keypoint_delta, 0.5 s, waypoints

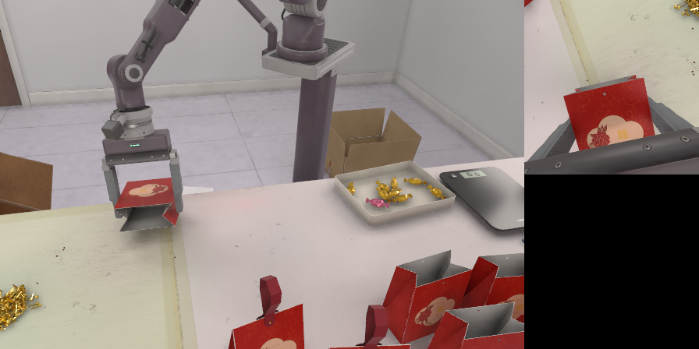R -197 516 660, 11 97 -24, -99 9 -9, 102. Camera 581, 2 55 84, 100 -3 0

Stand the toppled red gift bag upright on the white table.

R568511534555407426583421357
